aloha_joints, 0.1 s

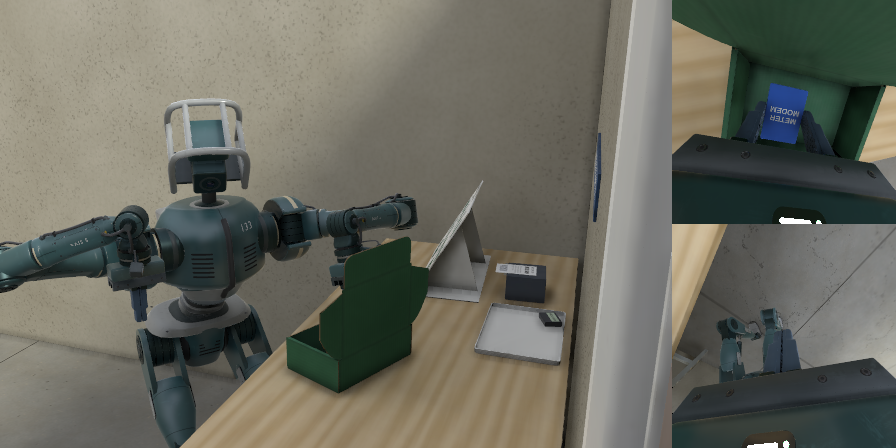R joints 116 71 -84 129 117 -108 63, 301 -271 170, 1 0 -100, 0 -100 0, 0. L joints 105 52 -88 119 87 -95 80, 442 209 123, 30 8 -95, 25 -97 0, 50. Torso joints 247. Base. Camera 1664 -602 768, -82 50 -28, 52 85 -1
[1.829, 0.906, -1.533, 2.069, 1.515, -1.655, 1.396, 0.45, 2.027, 1.237, -1.457, 2.258, 2.043, -1.881, 1.108, 0.00, 0.247, 0.000, 0.000, 0.000]

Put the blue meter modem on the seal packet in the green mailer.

[1.776, 0.920, -1.558, 2.094, 1.456, -1.613, 1.410, 0.43, 2.027, 1.237, -1.458, 2.258, 2.043, -1.881, 1.108, 0.05, 0.247, 0.000, 0.000, 0.000]
